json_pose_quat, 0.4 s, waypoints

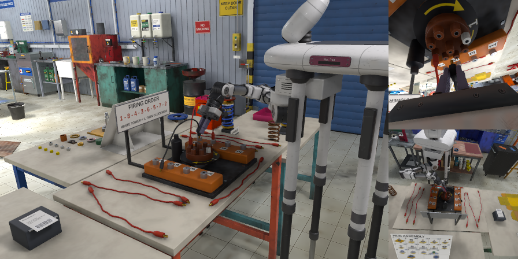R 540 242 193, 7 62 -78, -99 11 0, 16. Base. Camera -422 1270 662, 66 -68 -31, -72 -69 -4
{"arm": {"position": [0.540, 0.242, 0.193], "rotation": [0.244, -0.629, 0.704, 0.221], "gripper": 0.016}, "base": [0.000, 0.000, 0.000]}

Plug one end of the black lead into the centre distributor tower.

{"arm": {"position": [0.540, 0.244, 0.191], "rotation": [0.244, -0.629, 0.704, 0.222], "gripper": 0.000}}
